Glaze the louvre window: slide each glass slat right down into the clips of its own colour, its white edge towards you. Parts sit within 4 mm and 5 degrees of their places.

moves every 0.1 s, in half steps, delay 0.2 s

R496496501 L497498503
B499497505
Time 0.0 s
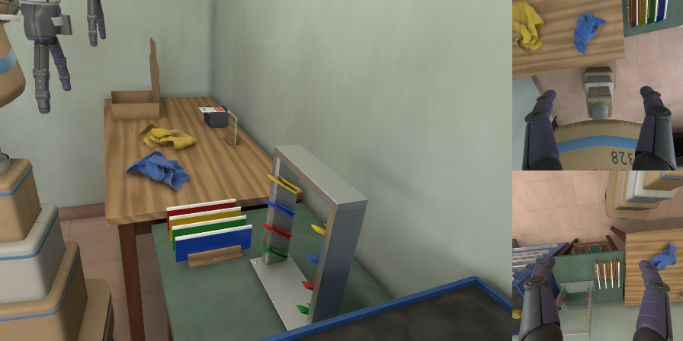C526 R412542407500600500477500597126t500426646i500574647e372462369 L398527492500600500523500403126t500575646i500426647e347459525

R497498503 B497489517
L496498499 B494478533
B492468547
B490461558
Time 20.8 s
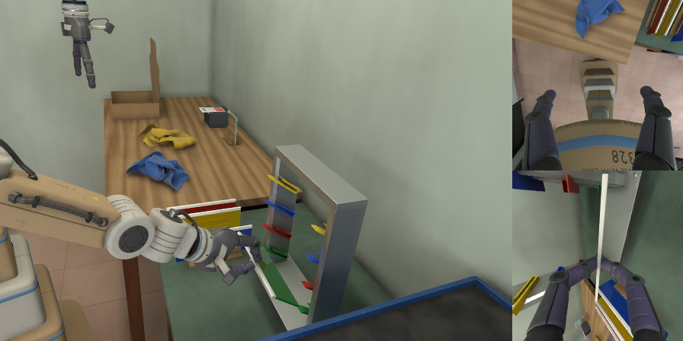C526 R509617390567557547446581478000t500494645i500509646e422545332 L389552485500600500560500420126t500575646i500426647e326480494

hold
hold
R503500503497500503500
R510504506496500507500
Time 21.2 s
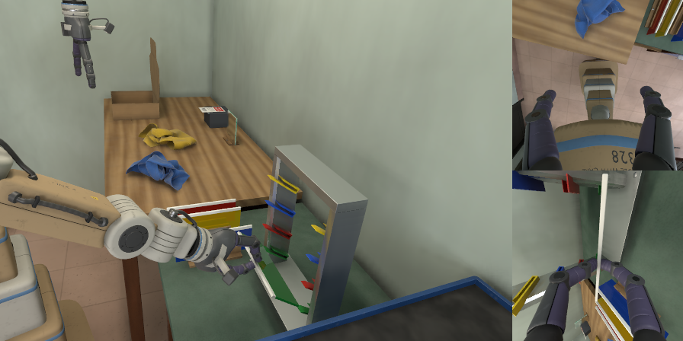C526 R509617390567557547446581478000t500494645i500509646e422545332 L389552485500600500560500420126t500575646i500426647e326480494

R515506508
R514508506499500502500
R514510506
R515508508
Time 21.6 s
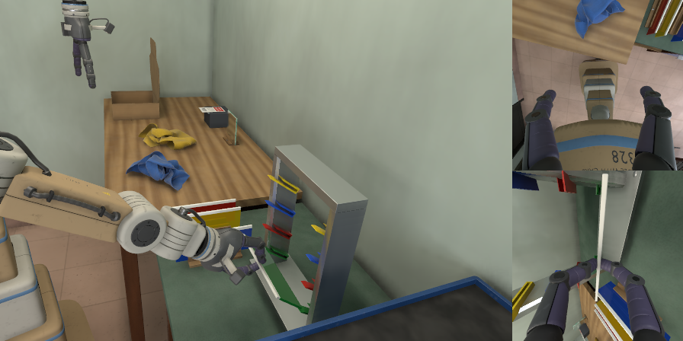C526 R512619391565561546443579476000t500494645i500509646e424545335 L389552485500600500560500420126t500575646i500426647e326480494

R517510508
R517512508
R519516509501500498500
R528528511501500496500
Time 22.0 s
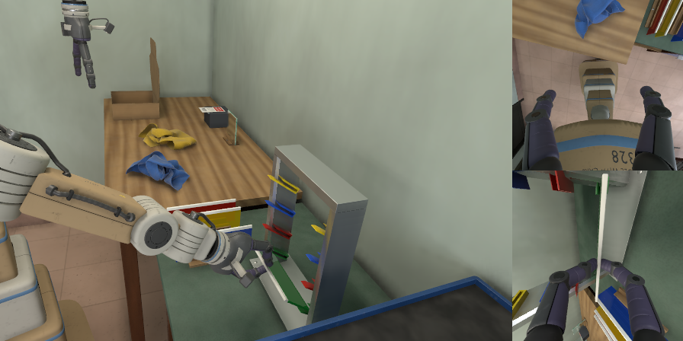C526 R516622393565561546443579476000t500494645i500509646e428547340 L389552485500600500560500420126t500575646i500426647e326480494

R537534515
R537532515499502498500
R533528514
R526522512
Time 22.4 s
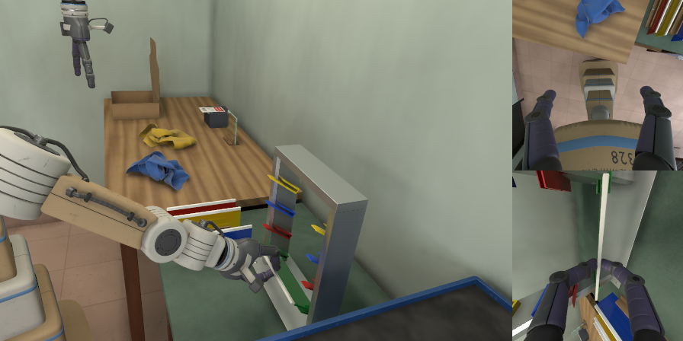C526 R522628395566559546444580477000t500494645i500509646e432552349 L389552485500600500560500420126t500575646i500426647e326481494

R521516509
R517514508
R510508506
hold
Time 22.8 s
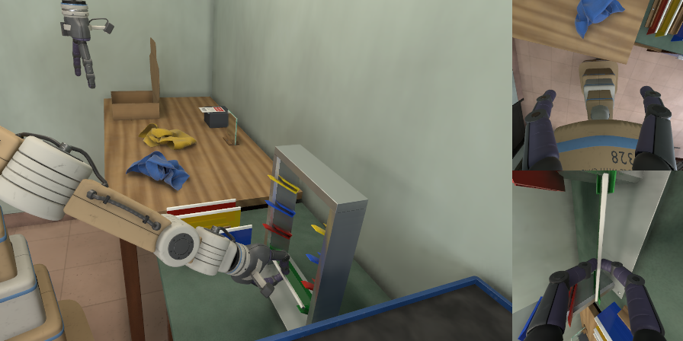C526 R526631397566559546445580477000t500494645i500509646e433556354 L389552485500600500560500420126t500575646i500426647e326481494

R507506504
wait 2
R502502501
R496496501
R494494500
